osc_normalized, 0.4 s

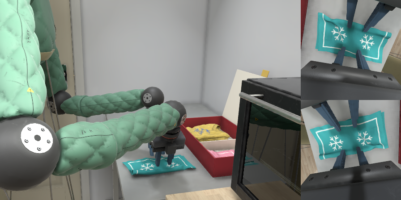R 515 -263 44, 0 31 -95, 100 -1 0, 34. L 519 -184 44, 0 -31 -95, -100 1 0, 34. Base. Camera 199 -1071 506, 30 92 -26, 95 -31 1

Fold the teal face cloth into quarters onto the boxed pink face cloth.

[0.015, 0.000, -0.002, -0.005, 0.003, 0.010, 0.38, -0.016, -0.005, -0.003, 0.002, 0.005, 0.024, 0.38, 0.000, 0.000, 0.000]
